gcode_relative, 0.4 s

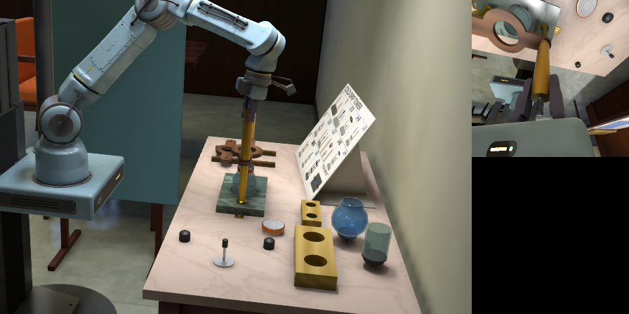R 588 -68 269, -10 -6 -99, 49 -87 0, 25. Camera 671 -1547 702, -7 94 -35, 99 10 7

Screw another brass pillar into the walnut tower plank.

G91 G1 X-5.4 Y-0.1 Z-0.4 A0.0 B0.0 C-25.9 S39.8
